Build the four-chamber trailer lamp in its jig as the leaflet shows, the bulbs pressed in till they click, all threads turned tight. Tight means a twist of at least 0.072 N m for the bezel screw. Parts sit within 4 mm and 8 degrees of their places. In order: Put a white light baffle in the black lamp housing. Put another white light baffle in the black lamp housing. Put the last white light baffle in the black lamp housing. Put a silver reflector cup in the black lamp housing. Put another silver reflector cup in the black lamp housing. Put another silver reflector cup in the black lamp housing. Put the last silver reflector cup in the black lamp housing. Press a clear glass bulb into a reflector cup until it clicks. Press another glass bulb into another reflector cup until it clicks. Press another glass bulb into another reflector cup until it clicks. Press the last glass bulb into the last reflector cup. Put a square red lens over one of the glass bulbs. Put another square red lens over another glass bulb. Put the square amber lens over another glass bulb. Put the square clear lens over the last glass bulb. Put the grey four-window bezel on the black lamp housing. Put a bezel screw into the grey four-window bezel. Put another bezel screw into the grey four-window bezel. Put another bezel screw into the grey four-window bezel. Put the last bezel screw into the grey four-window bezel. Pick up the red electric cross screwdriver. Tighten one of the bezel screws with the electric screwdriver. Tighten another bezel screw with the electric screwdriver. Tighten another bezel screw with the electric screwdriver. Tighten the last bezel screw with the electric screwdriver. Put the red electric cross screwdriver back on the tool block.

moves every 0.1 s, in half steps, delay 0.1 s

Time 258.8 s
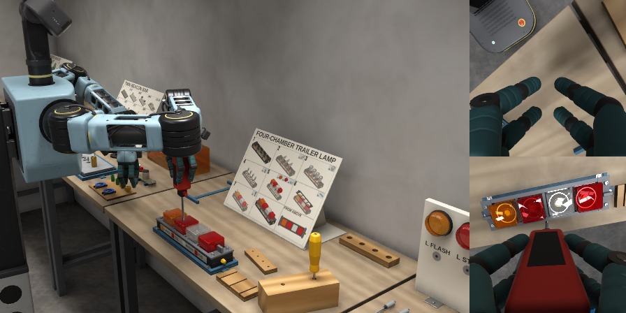C519 R462645616500600499544499410034t519474630i519524630m481526630r481475630e468591543 L407678687500600500505500600013t518514631i519485631m481486631r481515631e351595732

R579500378
R579504378500500500500
R574510384
R559520405
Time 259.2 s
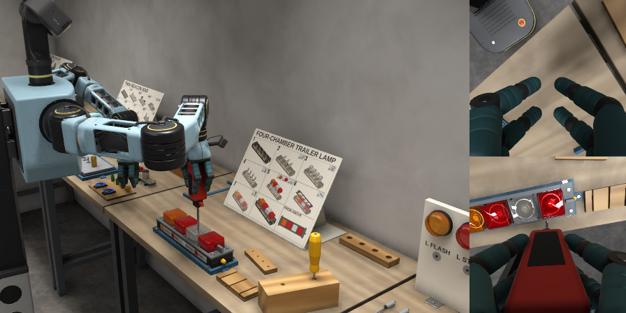C519 R475646598500600499544499410034t519474630i519524630m481526630r481475630e461592525 L407678687500600500505500600013t518514631i519485631m481486631r481515631e351595732

R542530430
R524524459
Rt499534485i501452467m501450462r501549466
hold
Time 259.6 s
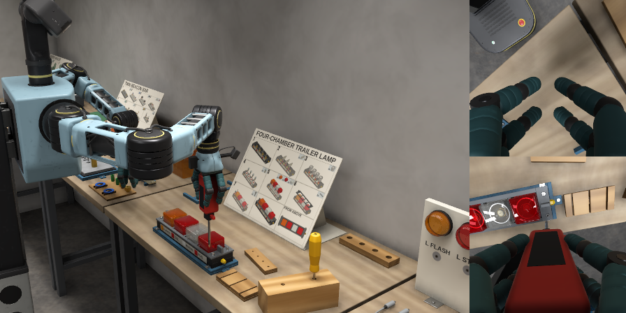C519 R482649588500600500544500410034t519474630i519524630m481526630r481475630e455594516 L407678687500600500505500600013t518514631i519485631m481486631r481515631e351595732

R498500498
hold
hold
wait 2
R496496504
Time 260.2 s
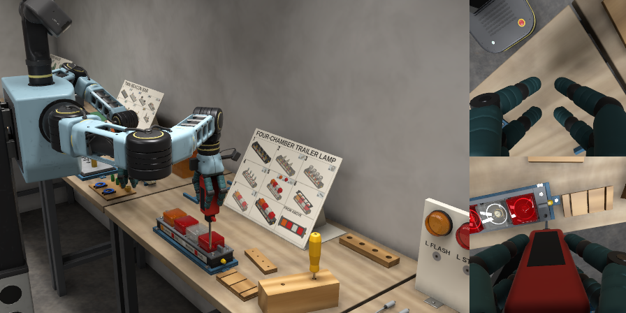C519 R482650587500600499544499410034t519474630i519524630m481526630r481475630e455594516 L407678687500600500505500600013t518514631i519485631m481486631r481515631e351595732

hold
hold
hold
hold
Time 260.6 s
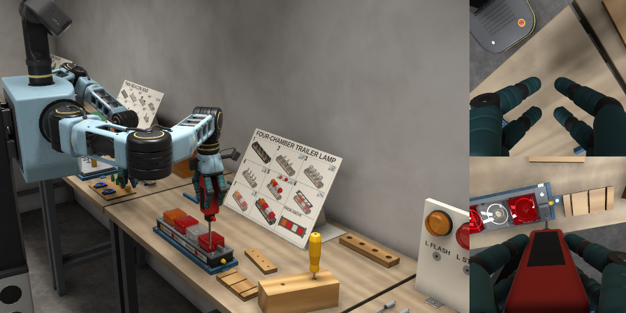C519 R482650587500600499544499410034t519474630i519524630m481526630r481475630e455594516 L407678687500600500505500600013t518514631i519485631m481486631r481515631e351595732

R504504504
R510508507
R512514509
R508516506
R502514504i501452467m501450462r501549466
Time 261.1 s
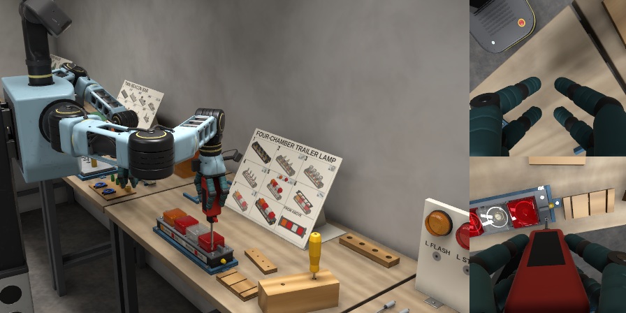C519 R484652588500600499544499410034t519474630i519524630m481526630r481475630e456594517 L407678687500600500505500600013t518514631i519485631m481486631r481515631e351595732

R498510500
hold
R496502498i501452467m501450462r501549466
Ri501452467m501450462r501549466
